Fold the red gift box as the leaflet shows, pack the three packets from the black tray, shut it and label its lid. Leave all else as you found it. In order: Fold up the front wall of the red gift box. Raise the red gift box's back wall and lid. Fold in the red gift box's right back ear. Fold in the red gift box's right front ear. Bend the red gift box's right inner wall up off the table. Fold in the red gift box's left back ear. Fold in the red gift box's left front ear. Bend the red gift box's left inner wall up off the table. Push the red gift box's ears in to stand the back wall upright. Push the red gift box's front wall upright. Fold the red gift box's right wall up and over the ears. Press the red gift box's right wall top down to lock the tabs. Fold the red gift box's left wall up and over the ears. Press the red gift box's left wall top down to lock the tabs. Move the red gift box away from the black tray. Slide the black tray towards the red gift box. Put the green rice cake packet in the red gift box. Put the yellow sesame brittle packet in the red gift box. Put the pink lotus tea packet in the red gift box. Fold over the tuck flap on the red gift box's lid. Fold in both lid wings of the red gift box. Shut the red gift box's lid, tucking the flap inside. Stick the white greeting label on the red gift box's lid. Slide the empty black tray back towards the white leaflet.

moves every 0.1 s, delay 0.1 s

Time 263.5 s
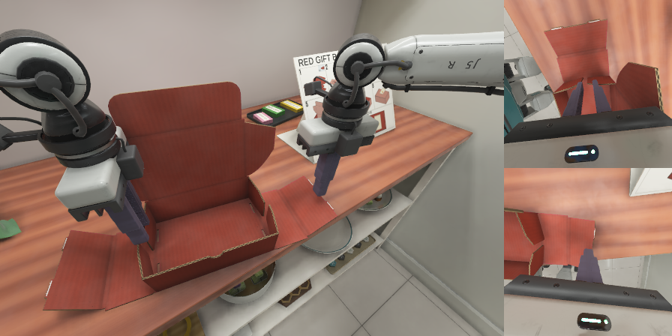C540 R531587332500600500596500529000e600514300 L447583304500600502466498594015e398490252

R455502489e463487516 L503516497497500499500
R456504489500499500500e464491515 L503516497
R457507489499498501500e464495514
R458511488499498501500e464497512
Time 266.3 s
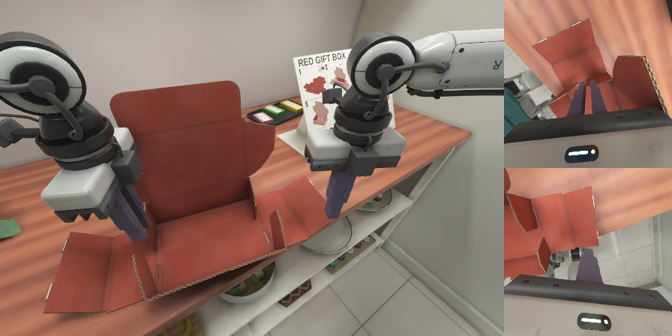C540 R533585313504600496600496501000e604511296 L446583305500600504489497599013e395492252

R470502455497517498500e473481510
R464504461496517499500e463479512
R457505468496516499500
R451506476497516499500
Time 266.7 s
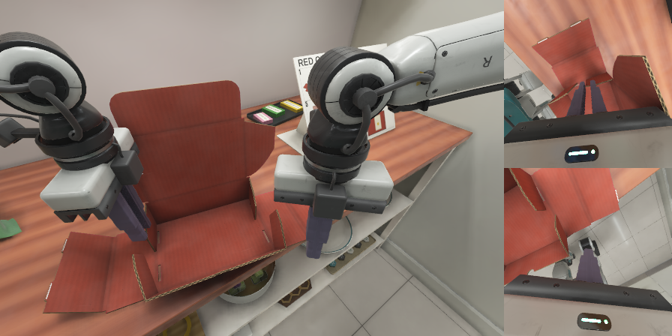C540 R519585295506599491597493476000e591502301 L446583305500600503489497599013e395493252

R451507485497516499500
R465505501497510500500
R481502516e485502505
R489501522
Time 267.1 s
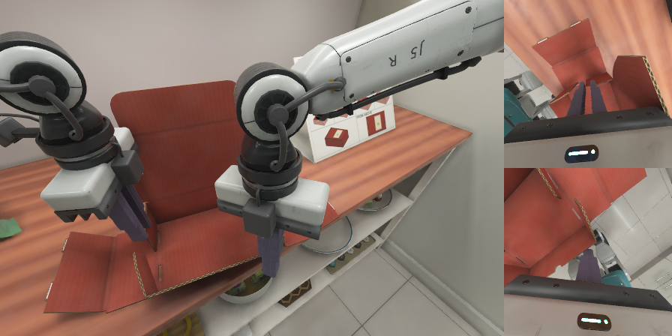C540 R503587291506599487591489460000e570498306 L446583305500600504489496599013e395493253

R492502520 L501515496495501500514
R495502513500500500500 L501515493
L501515490
L501515490
